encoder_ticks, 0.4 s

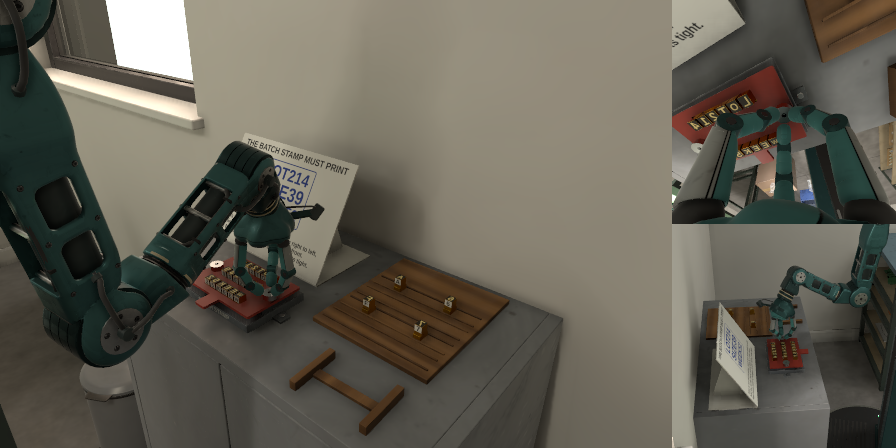R joints -22 1 120 17 -85 156, 390 159 959, 0 -1 -100, -65 -76 0, 15, tips 0 -15 152, 13 7 153, -15 8 154. Torso joints 793. Base. Camera 89 -520 1426, 49 76 -43, 84 -54 0
1799,2059,3410,2245,1086,3825,15,0,-15,152,13,7,153,-15,8,154,793,0,0,2048

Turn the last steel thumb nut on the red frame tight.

1869,2156,3290,2530,805,3324,14,0,-15,152,12,7,153,-13,7,152,793,0,0,2048
